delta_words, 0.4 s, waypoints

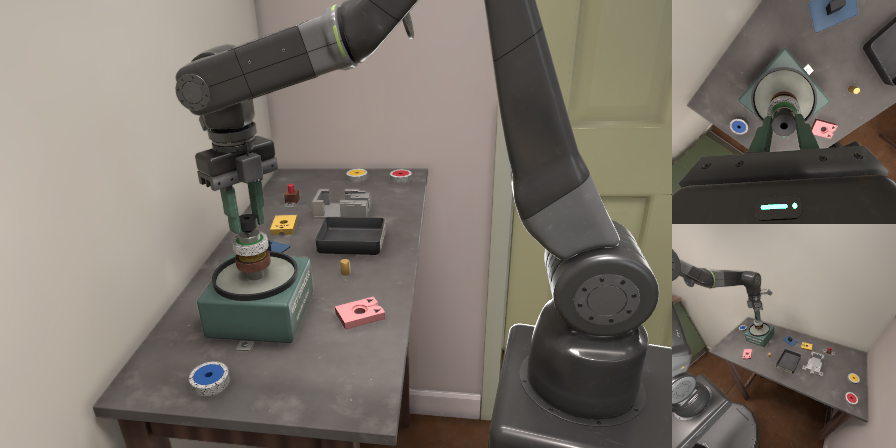R -167 368 784, 0 100 0, 77 0 64, 32. Base. Camera 1447, -3 44 90, 100 7 0

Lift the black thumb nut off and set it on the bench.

R up 3 ccw 17 close 10
